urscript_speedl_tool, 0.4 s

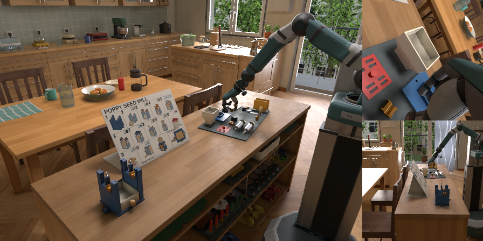R 296 563 1400, 21 97 14, -90 14 40, 21, tips 15 22 124, 15 72 126, 7 44 74. Base. Camera 1474, 0 42 91, 100 -1 0

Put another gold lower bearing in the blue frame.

speedl(in_tool([0.011, 0.006, 0.054, 0.00, 0.00, 0.00]), a=5)
rq_move(199)
set_thumb([0.000, 0.000, 0.000])
set_index([0.000, 0.000, 0.000])
set_middle([0.000, 0.000, 0.000])
set_base([0.000, 0.000, 0.000])
